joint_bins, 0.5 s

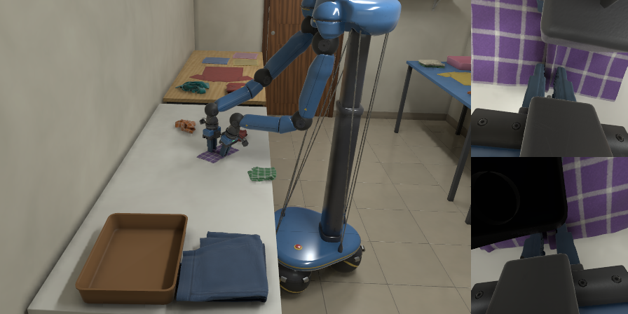R joints -25 42 29 0 -70 -118, 583 18 14, 0 0 -100, 60 80 0, 20. L joints -15 4 85 9 -68 -24, 516 69 18, 30 -23 -93, -60 -80 0, 16. Torso joints 762. Base. Camera 393 1942 950, 3 -89 -45, -100 -4 2

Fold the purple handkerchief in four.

128 127 131 128 126 128 20 128 128 128 128 128 128 21 128 128 128 128
